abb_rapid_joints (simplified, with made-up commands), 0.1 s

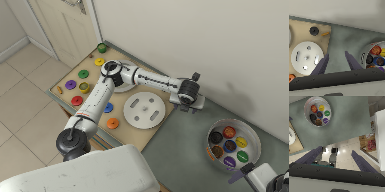R joints 119 31 -79 88 -64 115 -114, 416 -145 1155, 0 0 -100, 0 -100 0, 128. L joints 85 47 -78 101 73 -100 96, 517 271 924, 20 18 -96, 70 -71 1, 68. Torso joints 316. Base. Camera 155 -80 1808, 22 48 -85, 89 -46 -3
T_ROB_R: MoveAbsJ [118.9,30.5,-78.7,87.9,-63.6,115.3,-114.0], v10, fine, tool0;
T_ROB_R: g_MoveTo 128.0;
T_ROB_L: MoveAbsJ [85.5,46.9,-78.0,101.5,73.0,-100.4,96.1], v10, fine, tool0;
T_ROB_L: g_MoveTo 67.7;
Set_torso [316.0];
Set_base [0.0,0.0,0.0];

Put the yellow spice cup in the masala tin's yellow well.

T_ROB_R: MoveAbsJ [118.6,30.7,-78.8,88.5,-63.8,114.9,-113.8], v30, fine, tool0;
T_ROB_L: MoveAbsJ [82.9,56.0,-77.0,109.5,73.1,-100.3,97.0], v400, fine, tool0;
Set_torso [319.4];
Set_base [-0.2,0.0,0.0];
